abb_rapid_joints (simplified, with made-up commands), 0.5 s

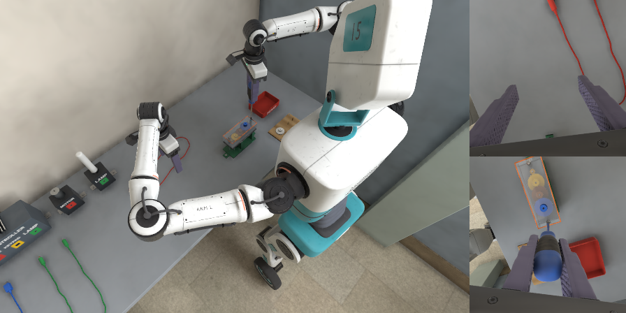R joints 121 14 -100 86 -60 90 -1, 432 -21 261, -1 -1 -100, 94 -33 -1, 29. L joints 115 69 -104 105 -80 96 -51, 426 367 186, 0 0 -100, 100 6 0, 87. Torso joints 384. Base. Camera -112 483 1006, 42 -32 -85, -62 -78 -2
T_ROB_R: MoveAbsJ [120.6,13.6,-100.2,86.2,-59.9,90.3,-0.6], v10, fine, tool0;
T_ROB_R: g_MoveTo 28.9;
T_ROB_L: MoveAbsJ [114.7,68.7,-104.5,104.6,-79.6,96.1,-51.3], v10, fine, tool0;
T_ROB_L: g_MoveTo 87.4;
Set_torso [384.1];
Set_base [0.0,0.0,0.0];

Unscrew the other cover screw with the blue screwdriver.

T_ROB_R: MoveAbsJ [128.2,12.0,-110.4,86.5,-51.3,83.2,59.2], v100, fine, tool0;
T_ROB_R: g_MoveTo 0.0;
T_ROB_L: MoveAbsJ [114.6,68.7,-104.5,104.7,-79.6,95.9,-51.2], v10, fine, tool0;
Set_torso [384.9];
Set_base [-0.1,0.0,0.0];
